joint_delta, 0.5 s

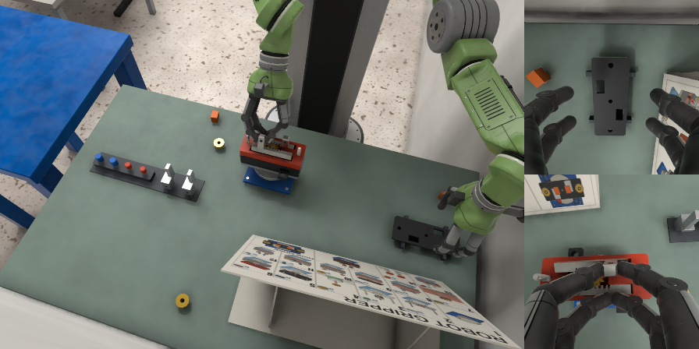R joints -28 -44 57 90 142 87 -86, 447 -63 927, 53 4 -84, 0 -100 -5, 9, tips 18 -13 146, 18 12 146, -18 6 144, -18 -6 144. L joints 20 6 45 45 139 119 -62, 531 364 887, 0 0 -100, 100 -1 0, 81, tips 18 49 147, 18 -49 147, -18 -48 146, -18 48 146. Torso joints 797. Base. Camera 899 77 1603, -46 -15 -88, -30 95 -1

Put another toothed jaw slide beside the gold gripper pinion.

R538553562412497660385491t500509496i500487495m500492496r500508496 L500501499500500500500501t500500500i500500500m500500500r500500500 B500500500
